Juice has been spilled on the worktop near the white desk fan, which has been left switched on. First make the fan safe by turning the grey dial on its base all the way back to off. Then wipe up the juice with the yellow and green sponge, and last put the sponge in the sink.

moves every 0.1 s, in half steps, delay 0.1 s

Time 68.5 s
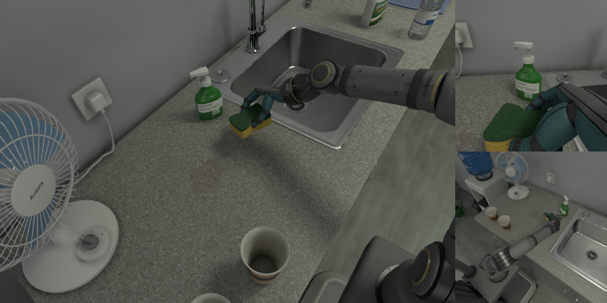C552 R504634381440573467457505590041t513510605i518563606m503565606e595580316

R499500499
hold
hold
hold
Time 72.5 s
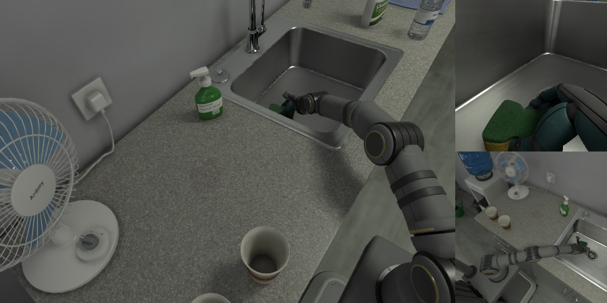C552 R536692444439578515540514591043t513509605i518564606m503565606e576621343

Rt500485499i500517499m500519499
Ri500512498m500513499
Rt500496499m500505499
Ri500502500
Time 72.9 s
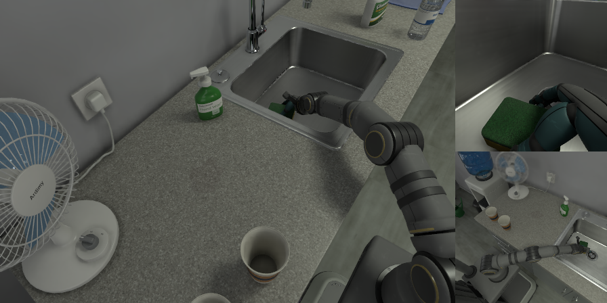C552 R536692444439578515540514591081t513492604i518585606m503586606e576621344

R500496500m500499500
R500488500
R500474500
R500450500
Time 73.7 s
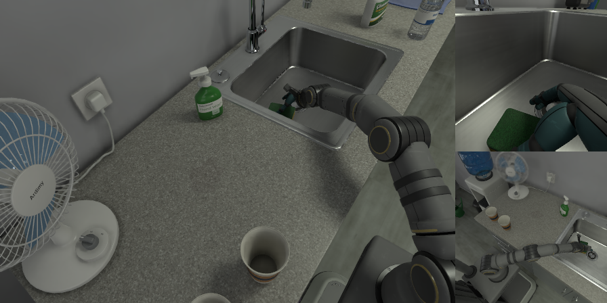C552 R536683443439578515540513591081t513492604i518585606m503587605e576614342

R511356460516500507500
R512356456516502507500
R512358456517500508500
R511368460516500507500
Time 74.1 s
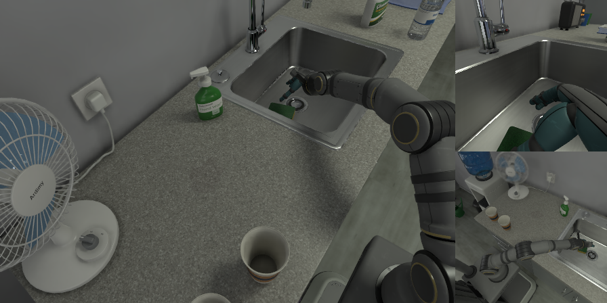C552 R538662438437574521540508591081t513492604i518585606m503587605e580597334

R509384465514500505500
R507410473510500504500
R505438480509500503500
R503464489
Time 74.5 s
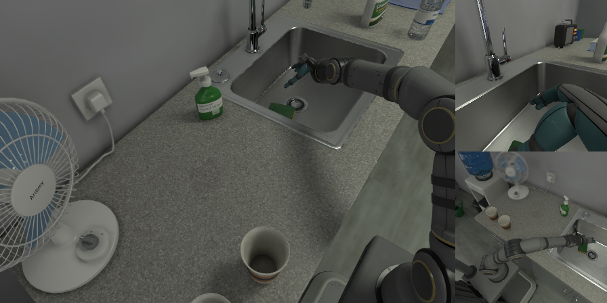C552 R539643433435570527540502592081t513492604i518585606m503587605e583586324

hold
hold
hold
hold
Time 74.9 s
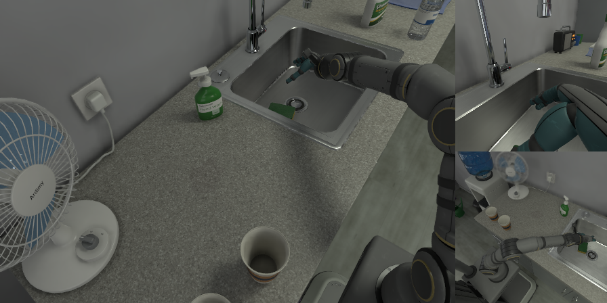C552 R540638432434569529540500592081t513492604i518585606m503587605e584583322

hold
hold
hold
hold
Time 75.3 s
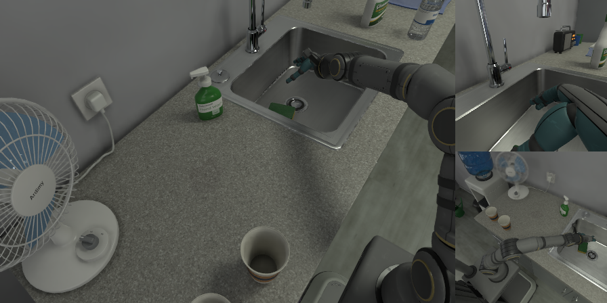C552 R540638432434569529540500592081t513492604i518585606m503587605e584583322

hold
hold
hold
hold
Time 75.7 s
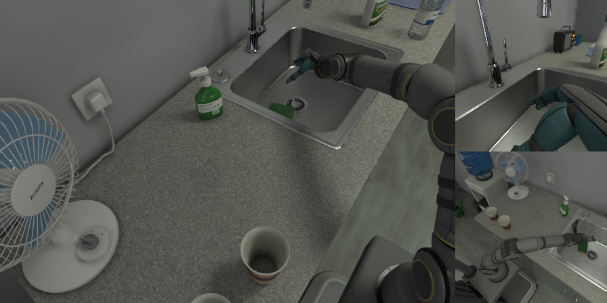C552 R540638432434569529540500592081t513492604i518585606m503587605e584583322

hold
hold
hold
hold
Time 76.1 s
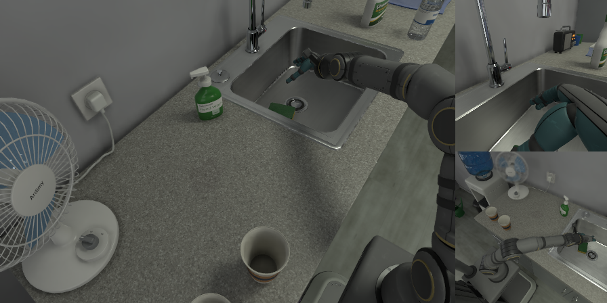C552 R540638432434569529540500592081t513492604i518585606m503587605e584583322

done
